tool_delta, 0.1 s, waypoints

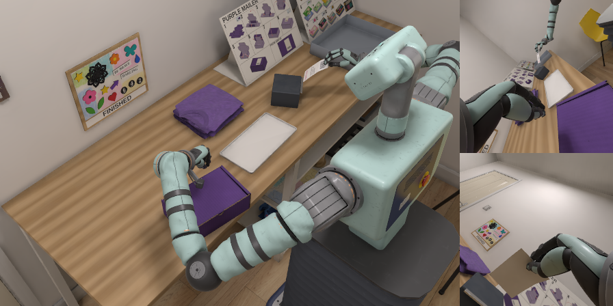R 368 983 1385, -85 50 14, -49 -87 9, 0, tips 14 36 104, 19 44 105, 5 43 105. L -73 1003 889, 14 95 28, -44 31 -84, 0, tips 13 -38 104, 18 -46 106, 3 -41 105. Base. Camera 1974, 0 73 68, 100 0 0

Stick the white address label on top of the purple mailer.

R497498500500500500501t503517493i498488495m500493496 L500497501t500496499i500503499m500500500 B492532500
